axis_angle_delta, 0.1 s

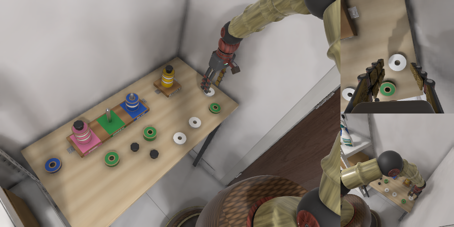R 635 -157 57, 0 0 -100, 19 -98 0, 65. Base. Camera 113 351 793, 48 -30 -82, -37 -92 12

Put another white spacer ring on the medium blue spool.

position: 0.0 0.0 -1.6; rotation: -0.32 0.94 -0.10 0.1
base: 0.0 0.0 0.0
